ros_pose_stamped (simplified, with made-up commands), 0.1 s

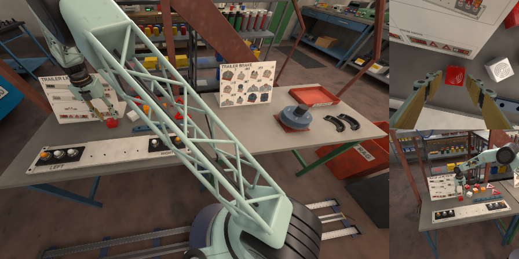R 729 665 83, -1 1 -100, 8 -100 -1, 68. Base. Camera 56 199 675, 63 -10 -77, -15 -99 0
pose: {position: {x: 0.7295, y: 0.6647, z: 0.0829}, orientation: {x: -0.999, y: -0.041, z: 0.003, w: 0.003}}
gripper: {position: 0.0679}
base: {forward: 0.0000, left: 0.0000, turn_left: 0.000}

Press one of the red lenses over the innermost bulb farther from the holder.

pose: {position: {x: 0.7298, y: 0.6641, z: 0.0828}, orientation: {x: -0.999, y: -0.041, z: -0.001, w: -0.001}}
base: {forward: -0.0001, left: 0.0001, turn_left: 0.000}
